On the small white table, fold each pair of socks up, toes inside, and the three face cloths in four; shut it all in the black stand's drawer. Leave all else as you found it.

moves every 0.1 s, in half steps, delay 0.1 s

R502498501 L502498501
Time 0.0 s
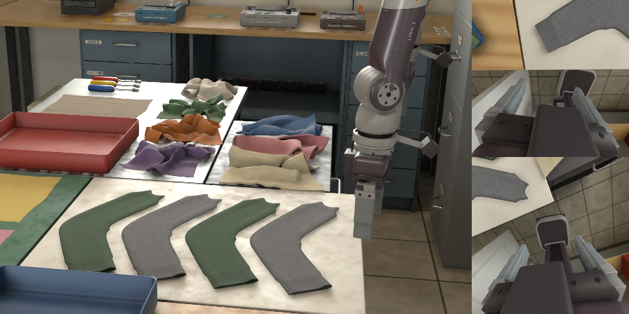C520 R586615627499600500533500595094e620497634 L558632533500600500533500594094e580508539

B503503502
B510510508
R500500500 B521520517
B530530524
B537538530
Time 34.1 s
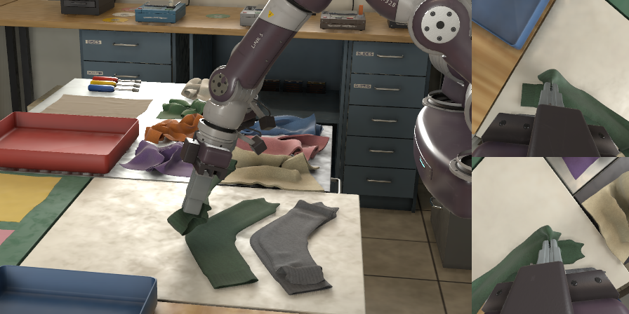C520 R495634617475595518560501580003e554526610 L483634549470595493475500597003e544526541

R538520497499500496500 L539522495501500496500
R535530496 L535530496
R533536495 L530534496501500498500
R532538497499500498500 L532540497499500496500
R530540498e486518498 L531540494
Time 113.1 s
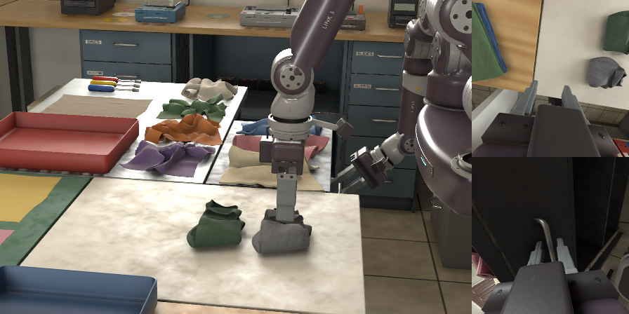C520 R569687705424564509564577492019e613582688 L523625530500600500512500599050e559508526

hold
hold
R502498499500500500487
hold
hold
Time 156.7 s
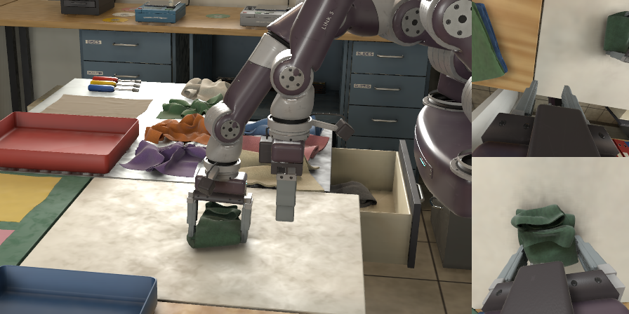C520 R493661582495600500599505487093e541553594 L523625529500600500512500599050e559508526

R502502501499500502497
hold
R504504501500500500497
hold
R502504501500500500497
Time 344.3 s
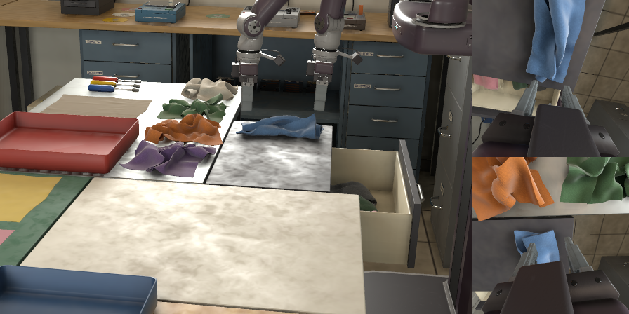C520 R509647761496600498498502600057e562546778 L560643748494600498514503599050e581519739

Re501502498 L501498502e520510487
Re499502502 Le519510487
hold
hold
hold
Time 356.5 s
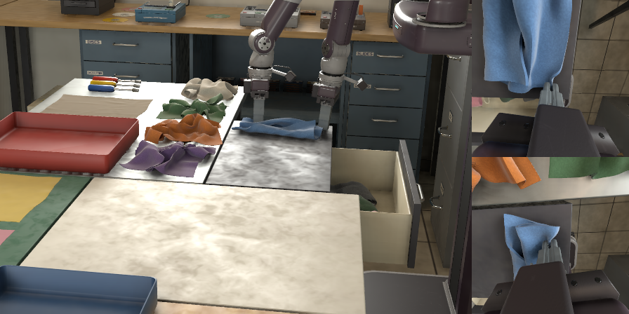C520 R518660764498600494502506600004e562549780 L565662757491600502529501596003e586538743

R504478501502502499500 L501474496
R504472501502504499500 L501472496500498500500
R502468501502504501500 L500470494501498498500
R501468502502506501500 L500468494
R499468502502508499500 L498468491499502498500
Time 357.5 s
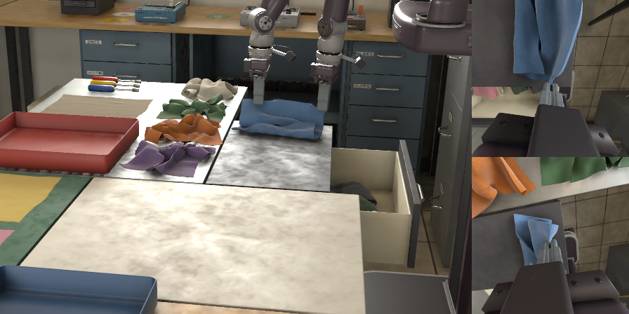C520 R517644765498600497516503599004e563536780 L563645752495600501533500595003e582521741

R501458504504524499500 L490458478499516498500
R501458504502524499500 L488458478499516498500
R501458504502526499500 L488460478500516500500
R500460506502526501500 L485460479500518500500
R500462506502526501500 L485460481499518498500
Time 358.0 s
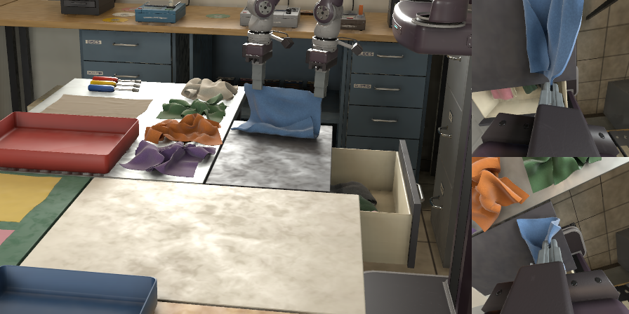C520 R517634766498600500537500593004e565528780 L560634746496600502546500589003e578510737

R502460509500526500500 L483460480499518498500
R503460511500526500500 L481462478499520498500
R502460513500528500500 L477460479498522499500
R502462515500528500500 L475462478496524499500
R503460518500530500500 L471460479496526499500
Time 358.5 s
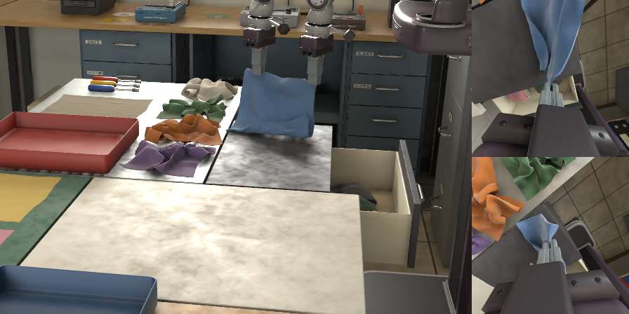C520 R517624769498600501558500581004e567520782 L554624740498600502562500579003e579502730

R503462520500532500500 L468462480499528498500
R503462520500532500500 L468464482498528499500
R505464518501532498500 L469464485498528499500
R505464518501530498500 L468464488498528499500
R503466520502530501500 L469468493498528499500
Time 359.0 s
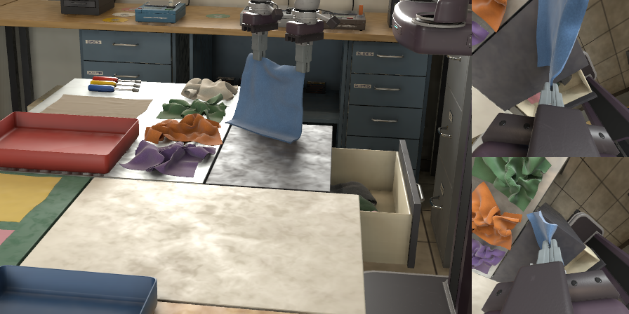C520 R518614774499600501579500562004e570512785 L546614735500600501579500561003e580497725

R503468518502530501500 L470470497498528499500
R506470516500530500500 L470470502500526500500
R506472516500530500500 L472472504500526500500
R508472515500528500500 L472474504499526502500
R510474515501528498500 L471474506499528502500
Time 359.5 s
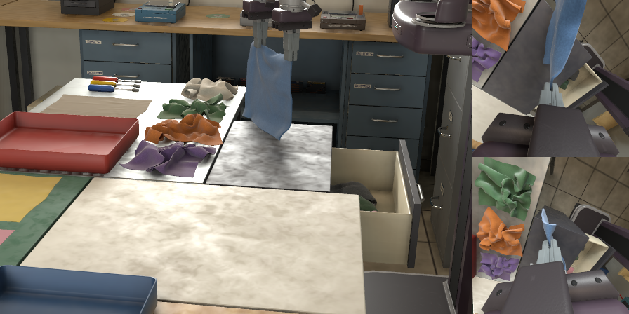C520 R518606778499600502592501539004e572507788 L537607735501600500592499539003e579495723

R513474514498530499500 L471474506500528500500
R513474514498530499500 L469474506500528500500
R514476515500528500500 L467476505499528502500
R517478513500528500500 L469476506499528502500
R517478513500528500500 L469478506500528500500
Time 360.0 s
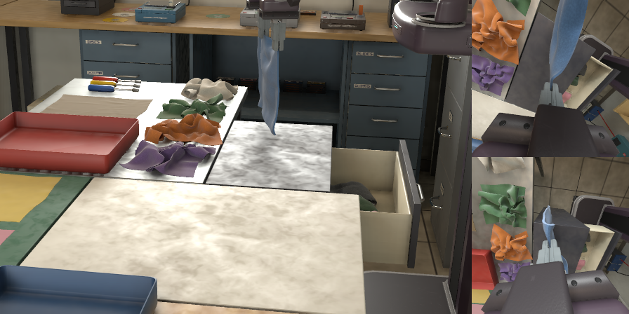C520 R521600782499600501599501514004e575501791 L528601736500600500599500514003e578495723

R519478514500530500500 L467478507500530500500
R519480514499528498500 L467482507500530500500
R517482511498526499500 L469482507499528502500
R512488508500518500500 L480488505499518502500
hold
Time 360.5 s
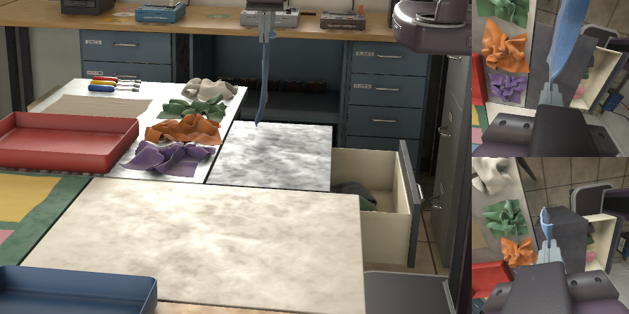C520 R525595785499600500599500489004e579496793 L520596738500600500599500489003e574497724

hold
hold
hold
hold
hold
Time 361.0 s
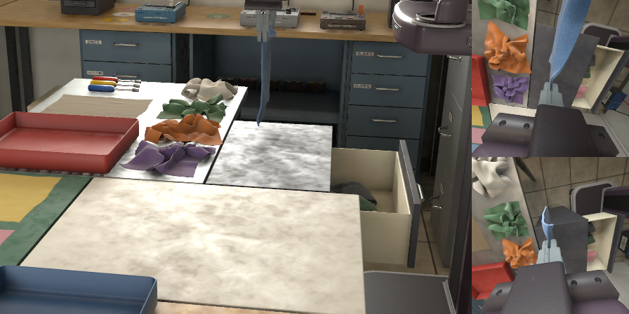C520 R525595785500600500599500488004e580495793 L519596738500600500599500487003e574497724

B500503500
B500508500
B500514500
B500521500
B500528500
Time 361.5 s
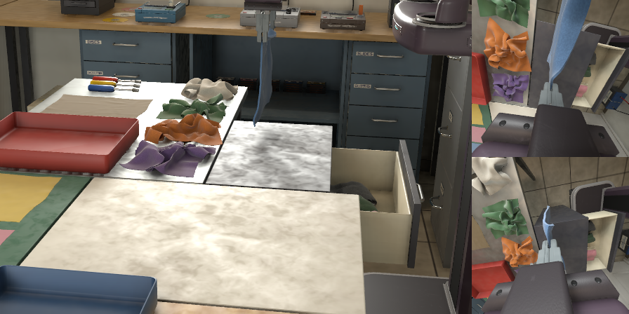C520 R525595782500600500599500488004e580495790 L519596735500600499599500488003e573497721

B500534500
B500539500
B500545500
B500550500
B500555500
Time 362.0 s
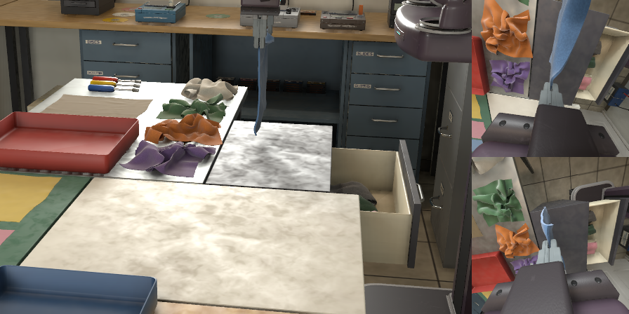C520 R522595762500600500599500488004e577495772 L516596714500600499599500488003e571497703

B500559500
B500563500
B500567500
B500570500
B500572500
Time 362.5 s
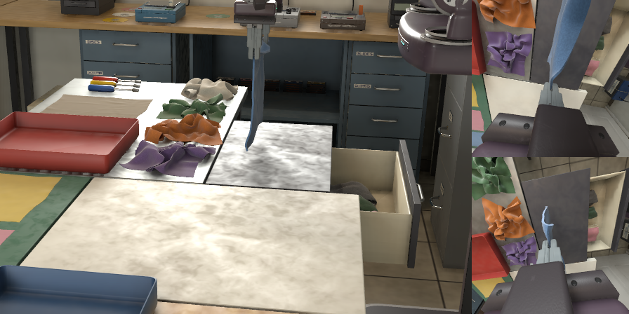C520 R518595729500600500599500488004e573495740 L512596682500600499599500488003e567497671

B500574500
B499575500
B499575501
B500576500
B500576500
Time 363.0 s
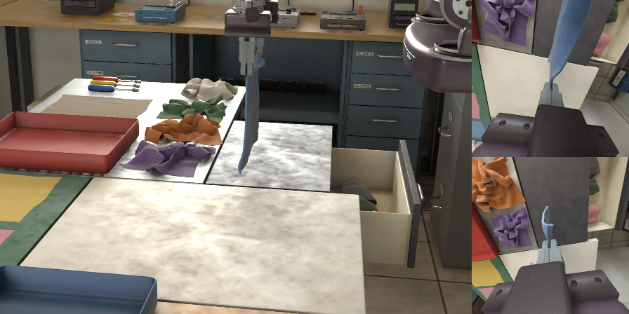C520 R513595690500600500599500488004e568495702 L507596642500600500599500488003e562497632

B500575500
B500573500
L504498501 B500572500
B500568500
L503498503500500500500 B500566500
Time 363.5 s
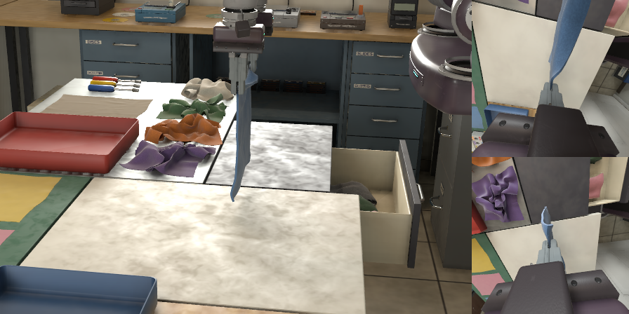C520 R508595651500600500599500488004e563496663 L502596604500600500599500488003e557497594

B500562500
B500558500
B500553500
B500548500
B500542500
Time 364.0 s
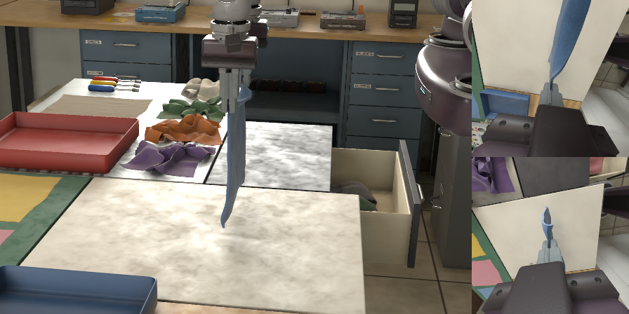C520 R504595621500600500599500488004e559496632 L498596573500600500599500488003e553497562

B500537500
B500531500
B500525500
B500519500
B500513500
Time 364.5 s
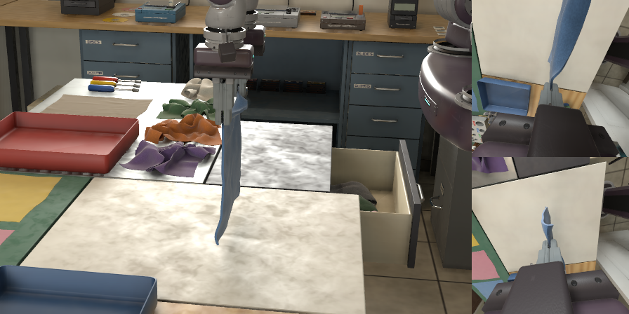C520 R502595604500600500599500488004e557495614 L496596557500600500599500488003e551497544

hold
hold
hold
hold
hold
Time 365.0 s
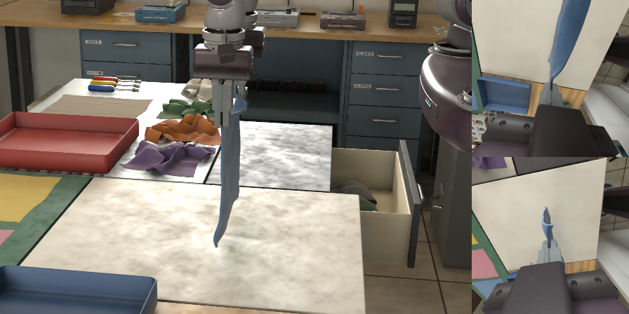C520 R502595602500600500599500488004e557495610 L496596555500600500599500488003e550497541

hold
hold
hold
hold
R489500501 L489500501
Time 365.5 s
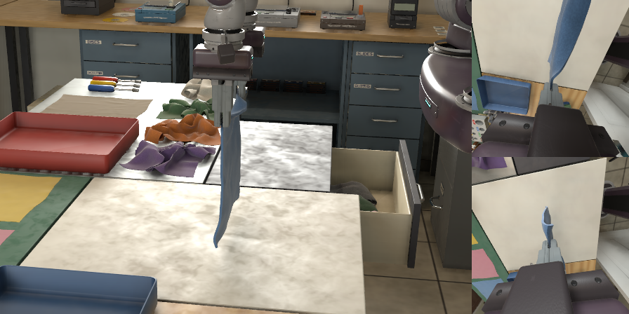C520 R502595602500600500599500488004e557496610 L496596555500600500599500488003e550497541

R475502499 L475502499
R470506497 L471506500
R473508498 L477508500
R484510499 L485508500
R492510500 L492508500
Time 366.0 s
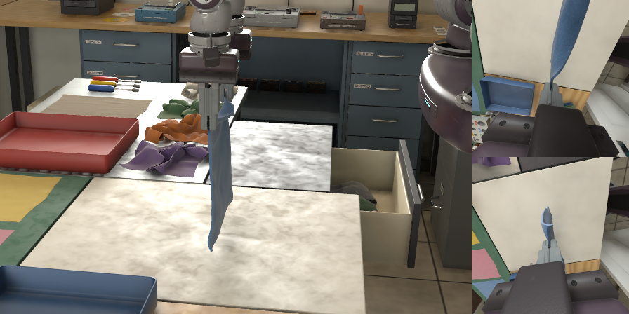C520 R496597602500600500599500488004e553500610 L490598555500600500599500488003e546501541

R500512500 L500512500
R504516499 L504516499
R509520498 L506522500
R511524499 L508524500
R511524499 L513524500
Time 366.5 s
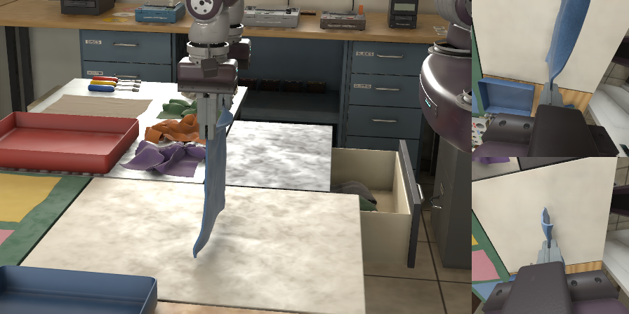C520 R496602601500600500599500488004e551502610 L490602554500600500599500488003e545503541

R515526500 L515524498
R519524499 L520526497
R524524497 L524524497
R532524497 L532524497
R540524497 L539526495
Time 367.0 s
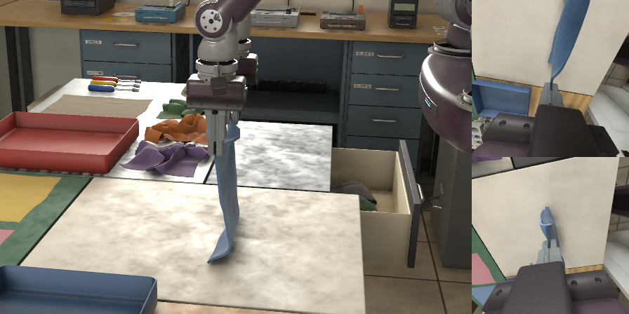C520 R500609601500600500599500488004e550504609 L494609554500600500599500488003e544505542

R545524495 L543524494
R550526494 L547526495
R547526495 L547526495
R549528496 L548528493
R549528496 L548528493
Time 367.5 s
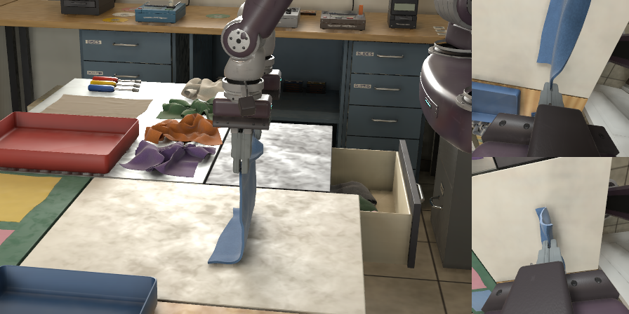C520 R511616600500600500599500488004e552503607 L505617553500600500599500488003e547504542

R550528494 L552530494
R552532494 L552532494
R554532495 L552532494
R554532495 L554532493
R552532494 L554532493
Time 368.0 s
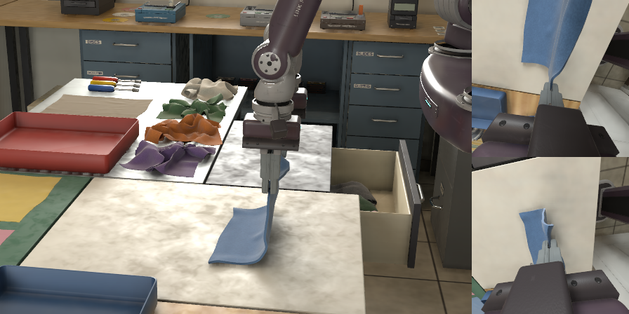C520 R524625598500600500599500488004e552504605 L519626551500600500599500488003e549505542

R549530496 L550532494
R545528495 L543530494
R541526495 L539528495
R538526497 L537526496
R536526498 L537524496
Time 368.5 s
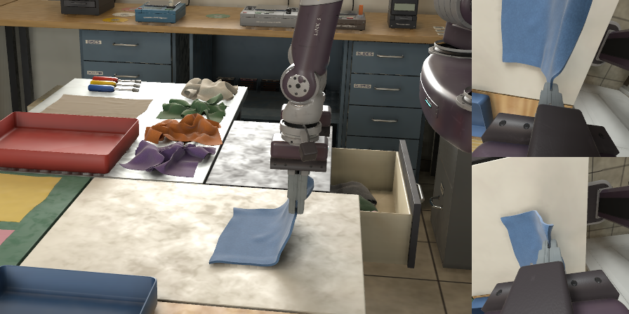C520 R536633597500600500599500488004e552508601 L530634549500600500599500488003e549509544

R533524495 L535524496
R530524496 L532524497
R530522498 L528522496
R528520498e495510494 L526520497e505520504
R523518499e496510493 L521520498e510520501
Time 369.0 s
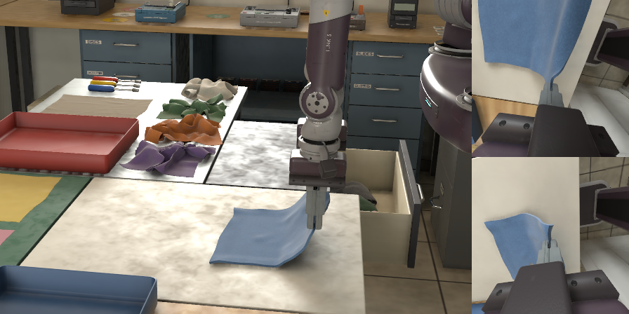C520 R544640596500600500599500488004e550513598 L538641548500600500599500487003e548514545

R515512498e495510496 L515512498e508512500
Le504504501
hold
hold
hold
hold
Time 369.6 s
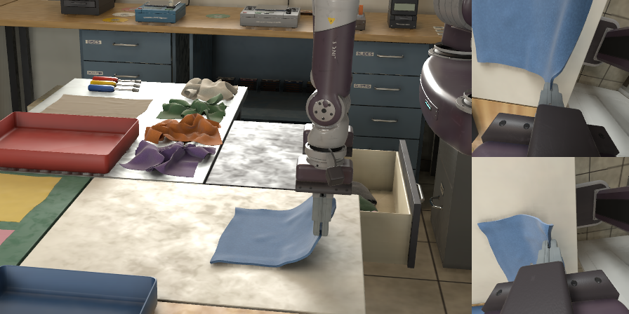C520 R546642595500600500599500488004e550515596 L540643548500600500599500487003e550516545

R500498500
hold
hold
L502498501
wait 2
R491490502 L491490502
R480482505 L480482505
R474480505 L474480505
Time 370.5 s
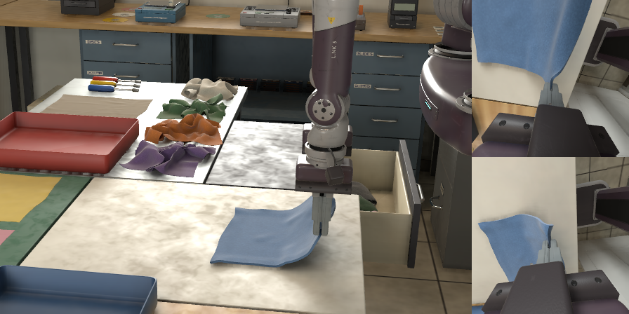C520 R545641595500600500599500488004e550515596 L539642548500600500599500487003e550516545

R474484505 L474482505
R474486505 L472486504
R474490503 L472490504
R474492503 L471492506
R472496504 L471494506
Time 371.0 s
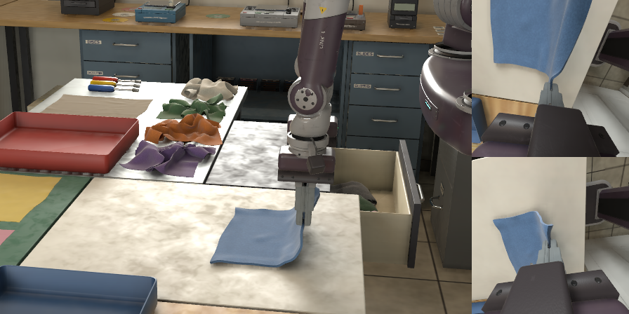C520 R538638596500600500599500488004e550512600 L532638549500600500599500487003e549513544

R472498504 L472498504
R472502504499500498500 L470502504499500498500
R470506504499500496500 L470506504499500496500
R470510504500502494500 L467508505500500494500
R470512504498502491500 L467512505498500493500
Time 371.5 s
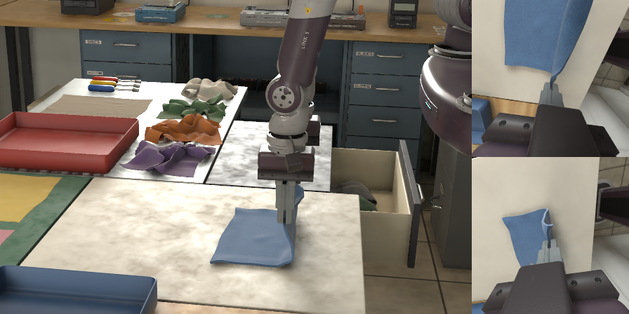C520 R530638597502600499599498488004e548514602 L523639550502600500599498488003e546516544

R470514504498500491500 L467514505498500491500
R470516504498500491500 L469514506498500491500
R472518504499500489500 L470516504499500489500
R474518505499500489500 L470518504499500489500
R472518504499500489500 L469518506498500491500
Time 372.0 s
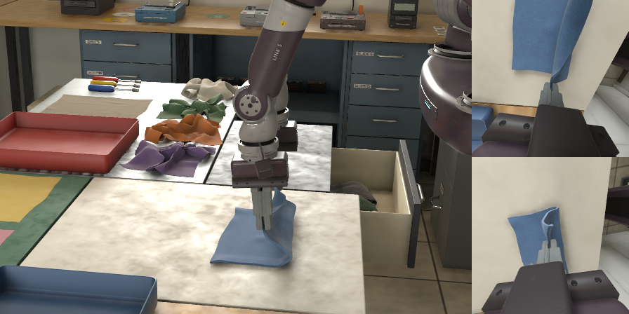C520 R521642598511599499599489488004e543522604 L515643551511599498599489488003e539524544

R474518503498500491500 L472518504498500491500
R474518503498500491500 L474518505500500492500
R476520503498500491500 L474520505500500492500
R476524503498500491500 L474524503498500491500
R476528503499500489500 L474526503499500489500
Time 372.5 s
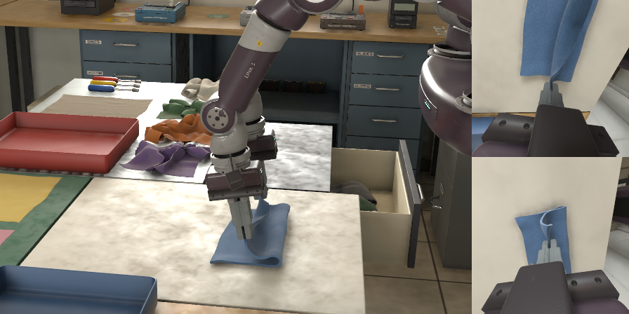C520 R514647599520598497597480488004e539532606 L506648553520598497597480488003e533534545

R476528503499500489500 L476528505499500489500
R476528503497500489500 L476528505498500491500
R479528502497500491500 L478528504498500491500
R489518501 L487518502e483538501
hold
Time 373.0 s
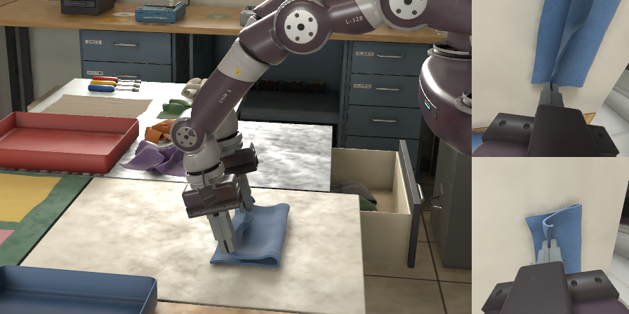C520 R507655600530595496595470489004e536549608 L499656553530595496595470488003e529551545

R504498501500500500500 L502498499
hold
R502498501
hold
hold
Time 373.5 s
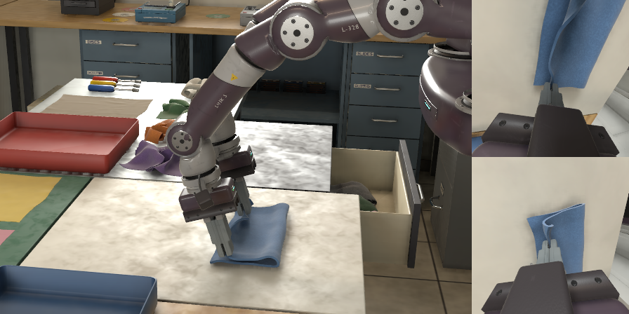C520 R507656600530595496595469489004e536551609 L499657553530595496594469488003e528551545

hold
L502498499
hold
R502498501501500498500
hold
hold
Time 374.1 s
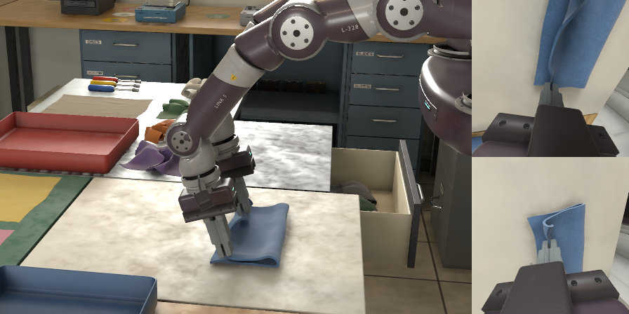C520 R506656600531595496594469489004e536551609 L499657553530595496595470488003e528551545

R498500499501500504510 L498498501499500502508
R494502500500500506518 L491500502501500504519
R491500502500500506500 L489502501502500507500
R489500503500500506514 L489502501502500509514
R487500502502500509500 L487500502500500508500
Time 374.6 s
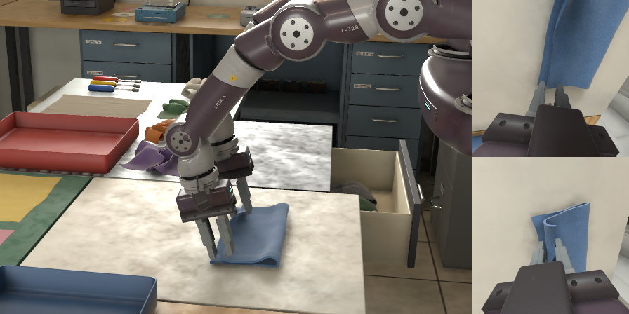C520 R504657600527596496595472488035e536551608 L497657553527596497595473488035e528551545

R487500502502500509514 L487498502500500508514
R487498502500500508500 L487498502502500507500
R489498501500500506500 L489496503502500507500
R496494501500500506500 L494492500500500506500
R499488502500500506500 L500488500500500506500
